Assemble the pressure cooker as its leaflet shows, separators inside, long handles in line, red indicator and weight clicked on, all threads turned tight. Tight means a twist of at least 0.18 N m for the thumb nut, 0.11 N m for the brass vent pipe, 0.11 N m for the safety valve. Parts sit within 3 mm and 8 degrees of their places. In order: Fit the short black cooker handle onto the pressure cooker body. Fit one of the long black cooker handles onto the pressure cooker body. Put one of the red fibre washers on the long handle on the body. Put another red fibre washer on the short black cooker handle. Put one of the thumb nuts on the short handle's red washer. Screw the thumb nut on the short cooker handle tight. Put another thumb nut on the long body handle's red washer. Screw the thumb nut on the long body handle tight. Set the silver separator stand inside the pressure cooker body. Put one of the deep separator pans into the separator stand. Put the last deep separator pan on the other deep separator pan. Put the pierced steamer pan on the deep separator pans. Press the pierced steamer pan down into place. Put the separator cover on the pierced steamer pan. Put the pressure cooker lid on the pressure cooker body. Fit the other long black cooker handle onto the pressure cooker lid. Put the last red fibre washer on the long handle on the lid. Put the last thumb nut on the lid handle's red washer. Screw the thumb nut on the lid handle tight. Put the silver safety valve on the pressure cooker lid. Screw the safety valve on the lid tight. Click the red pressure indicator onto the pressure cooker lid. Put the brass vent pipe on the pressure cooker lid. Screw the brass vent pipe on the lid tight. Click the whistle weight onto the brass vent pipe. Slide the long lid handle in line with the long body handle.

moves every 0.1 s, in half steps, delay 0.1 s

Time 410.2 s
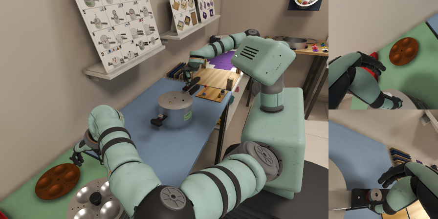C535 R527631505501600500456500590037t513515605i520564605m506564605e611573496 L432622353500600500599500490059t512496604i518425605m503424605e493577285

R504512501499402502500t500503500i500497500m500497500
R504506501499440504500t500505500i500495500m500495500
R501500502t500505500i500495500m500495500
Rt500505500i500495500m500495500
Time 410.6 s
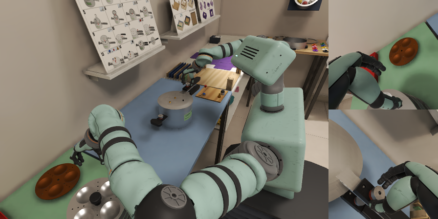C535 R527633505499600501420499560029t513518605i520560605m506560605e621579498 L432621353500600500599500490059t512496604i518425605m503424605e493577285

Rt500504500i500495500m500495500
Rt500499500i500495500m500495500
R502498499500500500500t500499500i500495500m500495500
R502498501i500495500m500495500
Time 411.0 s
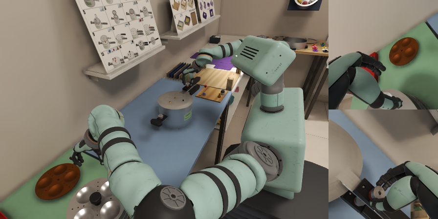C535 R527633505499600500420499560023t513519605i520555605m506555606e621579498 L432622353500600500599500490059t512496604i518425605m503424605e493577285

Rt500501500i500498500m500499500
Rt500507499i500498499m500498499
Rt501512498i499497499m499497498
Rt501514496i499495498m499494497
R502498499500508500500t501513497
